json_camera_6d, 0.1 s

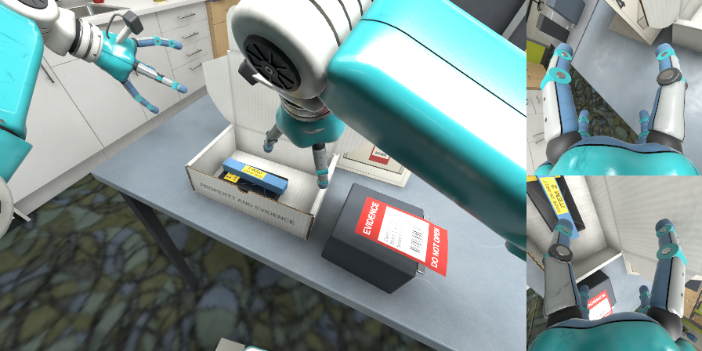R 78 -59 333, 24 16 96, 96 -18 -21, 126, tips 0 -73 123, 73 0 123, 0 73 123, -73 0 123. L -216 -213 474, 56 6 83, 70 51 -51, 126, tips 0 73 123, 73 0 123, 0 -73 123, -73 0 123. Base. Head 14 46. Camera 352, 0 -70 -72
{"right": {"position": [0.078, -0.059, 0.333], "rotation": [-0.142, -0.970, 0.199, 0.959, -0.185, -0.213], "gripper": 0.126, "thumb": [0.000, -0.073, 0.123], "index": [0.073, 0.000, 0.123], "middle": [0.000, 0.073, 0.123], "ring": [-0.073, 0.000, 0.123]}, "left": {"position": [-0.216, -0.213, 0.474], "rotation": [0.453, -0.859, -0.239, 0.696, 0.509, -0.506], "gripper": 0.126, "thumb": [0.000, 0.073, 0.123], "index": [0.073, 0.000, 0.123], "middle": [0.000, -0.073, 0.123], "ring": [-0.073, 0.000, 0.123]}, "base": [0.000, 0.000, 0.000], "head": [0.243, 0.801]}

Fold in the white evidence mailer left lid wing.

{"right": {"position": [0.086, -0.057, 0.351], "rotation": [-0.143, -0.969, 0.199, 0.960, -0.185, -0.212], "gripper": 0.126, "thumb": [0.000, -0.073, 0.123], "index": [0.073, 0.000, 0.123], "middle": [0.000, 0.073, 0.123], "ring": [-0.072, 0.000, 0.123]}, "left": {"position": [-0.204, -0.226, 0.491], "rotation": [0.454, -0.858, -0.238, 0.696, 0.509, -0.506], "gripper": 0.126, "thumb": [0.000, 0.073, 0.123], "index": [0.073, 0.000, 0.123], "middle": [0.000, -0.073, 0.123], "ring": [-0.073, 0.000, 0.123]}, "base": [0.000, 0.000, -0.001], "head": [0.242, 0.801]}
